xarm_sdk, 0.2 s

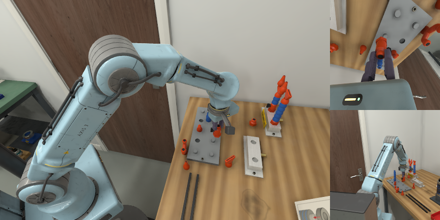R 619 -137 117, 0 0 -100, -98 21 0, 18. Camera 263 -406 633, 35 64 -69, 81 -57 -12
arm.set_servo_cartesian([618.8, -136.9, 116.5, 179.9, -0.3, -102.3])
arm.set_gripper_position(211)

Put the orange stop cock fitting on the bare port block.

arm.set_servo_cartesian([660.4, -178.8, 122.0, 180.2, -0.3, -102.0])
arm.set_gripper_position(0)
